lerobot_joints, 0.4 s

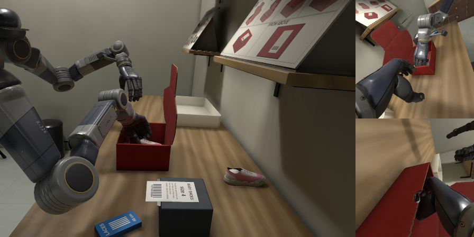R joints 29 43 -77 102 28 -64 -23, 496 10 831, 48 -14 -87, 28 96 0, 54, tips 15 12 124, 21 81 126, 4 81 125, -13 81 121, -27 83 109. L joints 52 64 -55 84 100 -94 -48, 480 196 962, -5 -19 -98, -23 96 -17, 69, tips 15 -5 124, 21 -89 126, 4 -89 125, -12 -89 122, -27 -88 110. Torso joints 517. Base. Camera 260 -765 1193, 42 86 -30, 91 -41 9
{"right_j1.pos": 29.0, "right_j2.pos": 42.5, "right_j3.pos": -76.7, "right_j4.pos": 102.3, "right_j5.pos": 28.0, "right_j6.pos": -64.3, "right_j7.pos": -22.8, "right_grip.pos": 56, "right_thumb_x.pos": 14.8, "right_thumb_y.pos": 12.1, "right_thumb_z.pos": 124.5, "right_index_x.pos": 20.8, "right_index_y.pos": 81.2, "right_index_z.pos": 125.6, "right_middle_x.pos": 3.5, "right_middle_y.pos": 81.3, "right_middle_z.pos": 125.2, "right_ring_x.pos": -12.9, "right_ring_y.pos": 81.5, "right_ring_z.pos": 121.4, "right_little_x.pos": -27.1, "right_little_y.pos": 83.3, "right_little_z.pos": 109.4, "left_j1.pos": 52.5, "left_j2.pos": 64.3, "left_j3.pos": -55.4, "left_j4.pos": 84.0, "left_j5.pos": 99.5, "left_j6.pos": -93.6, "left_j7.pos": -48.2, "left_grip.pos": 72, "left_thumb_x.pos": 14.8, "left_thumb_y.pos": -5.0, "left_thumb_z.pos": 124.4, "left_index_x.pos": 20.9, "left_index_y.pos": -88.7, "left_index_z.pos": 125.7, "left_middle_x.pos": 4.0, "left_middle_y.pos": -88.8, "left_middle_z.pos": 125.1, "left_ring_x.pos": -12.0, "left_ring_y.pos": -88.8, "left_ring_z.pos": 121.8, "left_little_x.pos": -26.9, "left_little_y.pos": -87.7, "left_little_z.pos": 109.6, "t1.pos": 516.8, "forward.pos": 0.0, "left.pos": 0.0, "turn_left.pos": 0.0}

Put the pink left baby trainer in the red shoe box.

{"right_j1.pos": 25.3, "right_j2.pos": 51.3, "right_j3.pos": -69.9, "right_j4.pos": 106.4, "right_j5.pos": 35.3, "right_j6.pos": -73.3, "right_j7.pos": -19.7, "right_grip.pos": 56, "right_thumb_x.pos": 14.7, "right_thumb_y.pos": 12.2, "right_thumb_z.pos": 124.5, "right_index_x.pos": 20.8, "right_index_y.pos": 81.1, "right_index_z.pos": 125.6, "right_middle_x.pos": 3.6, "right_middle_y.pos": 81.4, "right_middle_z.pos": 125.1, "right_ring_x.pos": -12.7, "right_ring_y.pos": 81.2, "right_ring_z.pos": 121.3, "right_little_x.pos": -27.1, "right_little_y.pos": 83.5, "right_little_z.pos": 109.3, "left_j1.pos": 52.5, "left_j2.pos": 64.2, "left_j3.pos": -55.4, "left_j4.pos": 84.1, "left_j5.pos": 99.5, "left_j6.pos": -93.6, "left_j7.pos": -48.2, "left_grip.pos": 72, "left_thumb_x.pos": 15.0, "left_thumb_y.pos": -5.5, "left_thumb_z.pos": 124.3, "left_index_x.pos": 21.0, "left_index_y.pos": -88.6, "left_index_z.pos": 125.7, "left_middle_x.pos": 4.0, "left_middle_y.pos": -89.6, "left_middle_z.pos": 124.9, "left_ring_x.pos": -12.0, "left_ring_y.pos": -89.0, "left_ring_z.pos": 121.7, "left_little_x.pos": -27.8, "left_little_y.pos": -91.4, "left_little_z.pos": 108.2, "t1.pos": 517.4, "forward.pos": -0.1, "left.pos": 0.1, "turn_left.pos": 0.0}
